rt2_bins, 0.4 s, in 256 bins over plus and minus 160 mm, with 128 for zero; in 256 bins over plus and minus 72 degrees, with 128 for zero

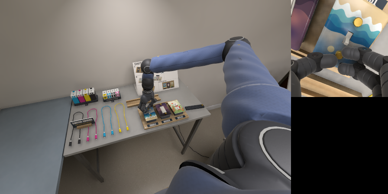R 651 -393 921, 1 0 -100, -16 99 0, 3, tips 0 -15 158, 15 13 161, -15 8 159. Base. Head -32 43. Camera 127 -52 1637, 62 -38 -69, -53 -85 0

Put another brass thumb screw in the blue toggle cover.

0 128 124 127 128 128 65 255 128 128 128 128 128 128 128 128 128 128 128 128 128 128
